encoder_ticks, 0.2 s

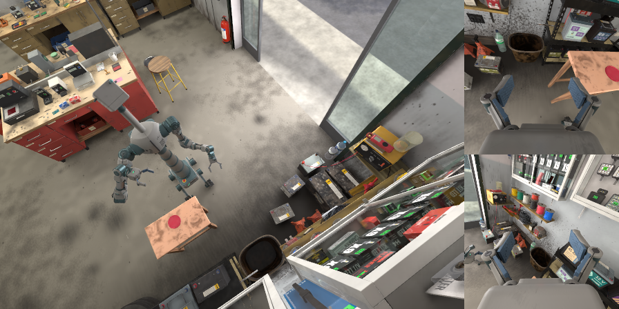R joints 80 39 -22 125 -118 78 17, 466 -134 1576, 81 59 -7, 58 -76 30, 96. L joints -1 -3 26 115 42 -71 143, 492 286 992, 80 -33 -50, -29 -94 17, 96. Torso joints 524. Base. Camera 1184 126 2791, -37 19 -91, 63 77 -9
2957,2487,1793,3470,700,2938,2237,96,2040,2010,2341,3352,2522,1243,3673,96,524,0,0,2048

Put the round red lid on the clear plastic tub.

2958,2485,1791,3469,698,2938,2238,96,2041,2011,2342,3350,2523,1243,3673,96,524,-6,-19,2049
